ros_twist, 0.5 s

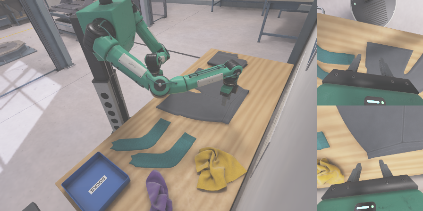R 744 -238 967, 0 0 -100, 47 88 0, 55. L 320 -145 968, 1 0 -100, 46 89 0, 55. Base. Camera 566 -1039 1646, -20 72 -67, 98 18 -10

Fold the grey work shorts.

right_twist: {linear: {x: 0.000, y: 0.000, z: -0.100}, angular: {x: 0.00, y: 0.00, z: 0.00}}
right_gripper: {position: 0.055}
left_twist: {linear: {x: 0.001, y: 0.000, z: -0.100}, angular: {x: 0.00, y: 0.00, z: 0.00}}
left_gripper: {position: 0.055}
cmd_vel: {linear: {x: 0.000, y: 0.000}, angular: {z: 0.000}}
